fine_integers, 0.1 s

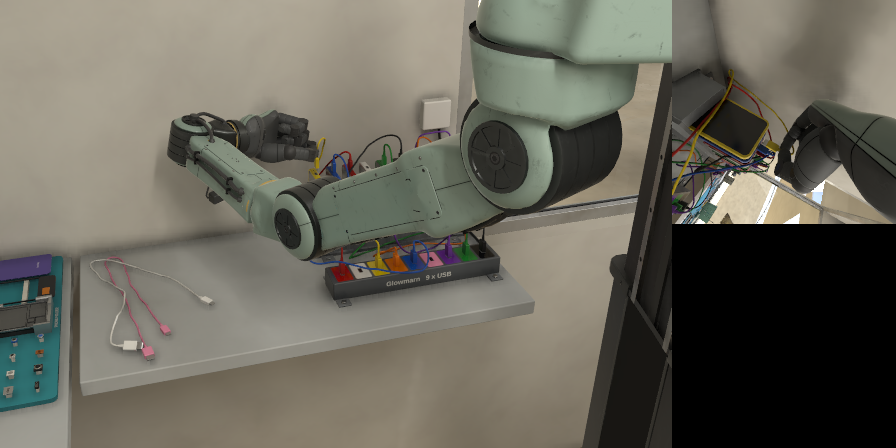R 287 -670 1051, -98 -2 -22, 3 -100 -5, 0, tips 23 49 129, 25 63 132, 8 54 76, -14 52 67. Camera 285 672 1612, -2 -88 -47, -100 2 -1
28677,-66984,105097,-24354,-863,19569,0,2290,4946,12947,2501,6304,13153,828,5371,7568,-1368,5233,6694

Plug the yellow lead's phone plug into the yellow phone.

28537,-67006,105486,-24293,-1036,19635,0,2590,7246,11347,3001,4004,11453,828,5471,7368,-1368,5332,6494
